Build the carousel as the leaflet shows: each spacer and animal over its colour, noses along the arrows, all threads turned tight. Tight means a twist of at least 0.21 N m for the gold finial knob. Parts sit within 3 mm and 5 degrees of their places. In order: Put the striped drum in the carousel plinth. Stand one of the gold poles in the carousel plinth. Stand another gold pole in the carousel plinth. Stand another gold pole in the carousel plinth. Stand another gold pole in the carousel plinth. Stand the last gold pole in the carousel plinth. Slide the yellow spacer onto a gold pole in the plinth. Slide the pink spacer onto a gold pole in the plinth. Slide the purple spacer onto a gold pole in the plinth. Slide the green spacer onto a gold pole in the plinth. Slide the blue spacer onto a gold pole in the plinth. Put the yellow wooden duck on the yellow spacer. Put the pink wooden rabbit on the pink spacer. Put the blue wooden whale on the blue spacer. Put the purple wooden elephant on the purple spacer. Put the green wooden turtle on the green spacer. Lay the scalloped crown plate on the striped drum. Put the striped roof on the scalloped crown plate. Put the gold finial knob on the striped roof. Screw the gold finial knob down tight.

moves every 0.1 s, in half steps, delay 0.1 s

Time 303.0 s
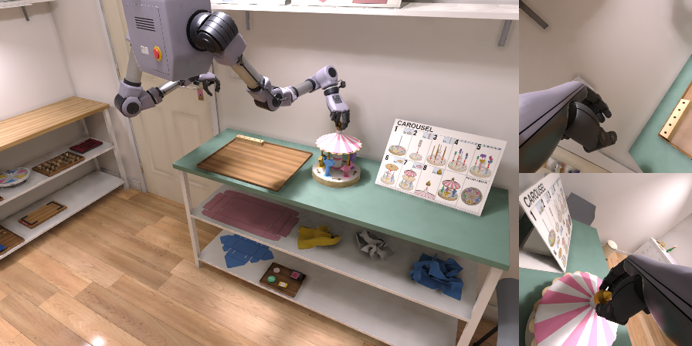C531 R582657603501600500537500407020t514529624i522565625m505564624r488542556l472540551e504614581 L435644697518593534424535445025t515473624i522433625m505433625r489460566l473463559e354626610

Rt505517495r500501500l500501500
Rt504513496i499493498m500495498
Rt501505499i500497500m500498500
R502500500500496500500t499500500i500501500m500501500r500499500l500499500
R502500500500492500500t499499500
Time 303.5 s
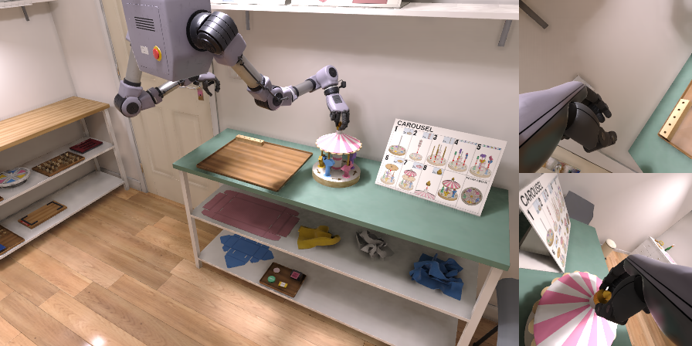C531 R582657603500600500537500407021t515529624i522565626m505564625r488543556l472540551e505614581 L435644697518593533424534445025t515473624i522433625m505433625r489460566l473463559e354626610

R500500500500484500500m500501500
R500502500500450500500t500500499i500501500m500501500
R500502500500412500500t500498500i500503500m500503500
R498502498500394500500t500494500i501506500m500506500r500499502l500499502
R500500498500390500500t501494500r500499505l500499504
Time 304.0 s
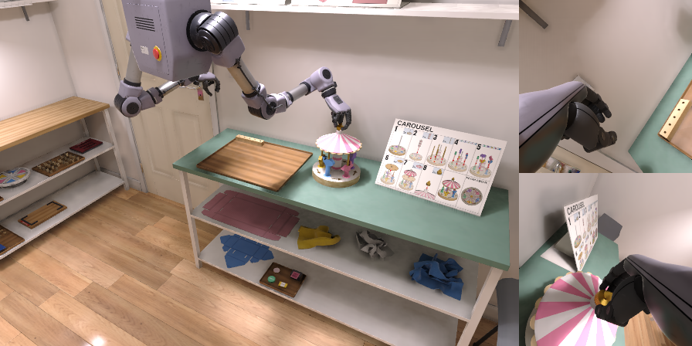C531 R582657603500600500576500435027t514526624i522568625m505567625r488542556l472539551e498620575 L435644697518593533424534445025t515473624i522433625m505433625r489460566l473463559e354626610

R500500498500390500500t501496500r500498506l501498505
R500500498500390500500t501499500r500499506l500499505
R500498498502388500500r500499505l500500505
R500498500502392500500
R500498500502388500500r500500502l500500502
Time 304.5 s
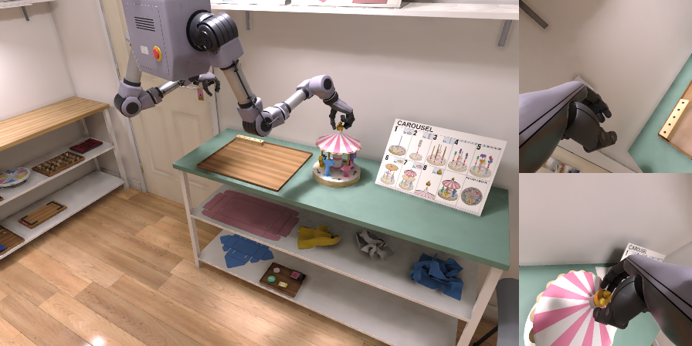C531 R582657603500600498595501532036t515521624i523572625m505572625r489540564l473538558e493628553 L435644697518593533424534445025t515473624i522433625m505433625r489460566l473463559e354626611

R500500500502390502500
R502498500502388502500
R502498500504388502500
R502498500504392504500
R502498498502392504500t500501500i500499500m500499500
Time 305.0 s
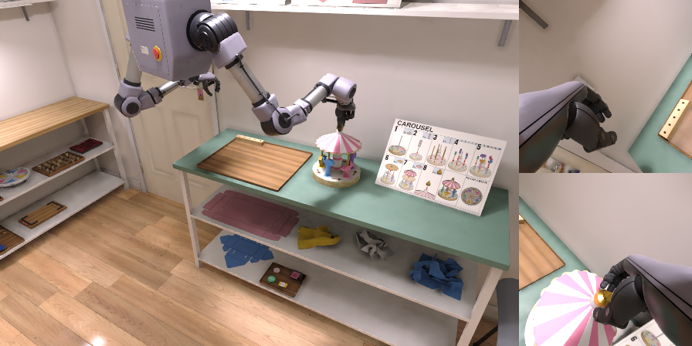C531 R582657602501600498521501598036t515521624i523572625m505572625r489540566l473538559e510621536 L435644696518593533424534445025t515473624i522433625m505433625r489460566l473463559e354626610

R502496500502390502500t500504500i500495500m500496500
R502496500502388502500
R500498502500390502500t500504500i500496500m500496500
R500498502498396502500t500501500i500499500m500499500
R498496502500428504500t501506499i500496499m500498499r500500499l500500499
